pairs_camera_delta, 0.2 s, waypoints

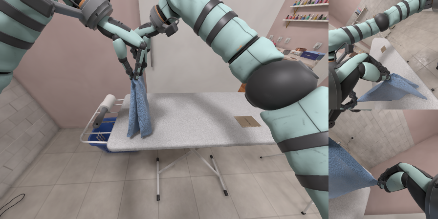R -82 -180 387, -15 60 78, -97 -26 1, 0, tips 15 40 102, 19 50 105, 6 37 103. L -72 -86 274, -2 76 65, -98 10 -15, 0, tips 12 -32 106, 19 -40 105, 4 -40 106. Camera 1246, 2 -77 -64

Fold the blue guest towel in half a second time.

R: position x=+0 y=+0 z=-1 rotation rx=-0.2 ry=+0.1 rz=-0.4 thumb thumb_x=+1 thumb_y=+18 thumb_z=-9 index index_x=-2 index_y=-14 index_z=-6 middle middle_x=-1 middle_y=-4 middle_z=-3 | L: position x=+1 y=-1 z=+0 rotation rx=+0.0 ry=+0.3 rz=-0.4 thumb thumb_x=+4 thumb_y=-32 thumb_z=-16 index index_x=-4 index_y=+20 index_z=-11 middle middle_x=+0 middle_y=+10 middle_z=-6
